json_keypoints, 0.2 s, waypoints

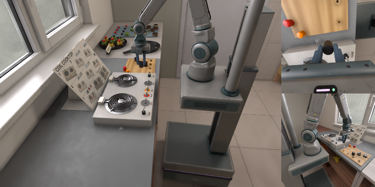R 423 -45 112, 1 0 -100, -100 1 -1, 28. Base. Camera 214 989 668, 17 -78 -60, -98 -18 -4
{"arm": {"points": [422.7, -44.6, 232.2, 447.3, -45.3, 112.4, 399.5, -45.0, 112.1]}, "base": [0.0, 0.0, 0.000]}

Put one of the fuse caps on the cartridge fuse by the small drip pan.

{"arm": {"points": [386.2, -5.4, 250.1, 406.6, 4.3, 130.2, 366.4, -13.7, 130.0]}}
